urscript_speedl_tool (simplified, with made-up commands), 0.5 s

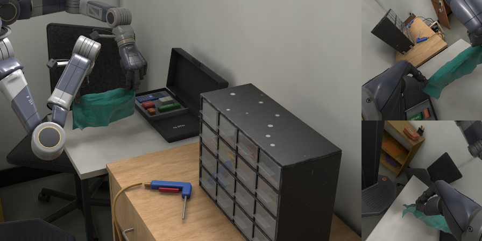R -344 852 1727, 0 100 1, -46 0 89, 0, tips 14 36 126, 23 47 125, 7 49 126, -10 43 55, -22 42 51. L -173 852 1815, 0 100 0, -46 0 89, 0, tips 12 -45 124, 24 -47 125, 6 -59 125, -10 -43 58, -22 -41 52. Base. Camera 996, 0 48 88, 100 0 0

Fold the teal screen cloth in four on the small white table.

right: speedl(in_tool([-0.001, 0.003, 0.029, 0.00, 0.00, 0.00]), a=5)
right: rq_move(255)
right: set_thumb([0.000, 0.000, 0.000])
right: set_index([0.000, 0.000, 0.000])
right: set_middle([0.000, 0.000, 0.000])
right: set_ring([0.000, 0.000, 0.000])
right: set_little([0.000, 0.000, 0.000])
left: speedl(in_tool([0.000, 0.003, 0.029, 0.00, 0.00, 0.00]), a=5)
left: rq_move(255)
left: set_thumb([0.000, 0.000, 0.000])
left: set_index([0.000, 0.000, 0.000])
left: set_middle([0.000, 0.000, 0.000])
left: set_ring([0.000, 0.000, -0.003])
left: set_little([-0.001, 0.000, -0.002])
set_base([0.000, 0.000, 0.000])
